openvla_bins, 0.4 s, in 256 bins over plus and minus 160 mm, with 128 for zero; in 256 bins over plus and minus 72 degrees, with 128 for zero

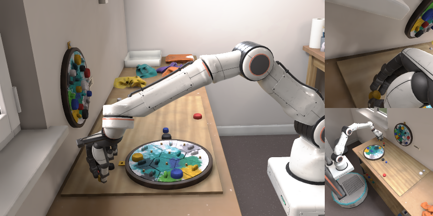R -206 222 1119, 2 92 40, -54 -32 78, 16, tips 22 45 176, 33 81 178, 9 83 178, -14 57 88, -30 56 80. Base. Camera 679, -4 -93 -37

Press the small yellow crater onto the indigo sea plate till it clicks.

203 97 151 129 161 141 1 128 132 126 128 127 128 128 127 127 128 129 124 127 129 125 128 128 128
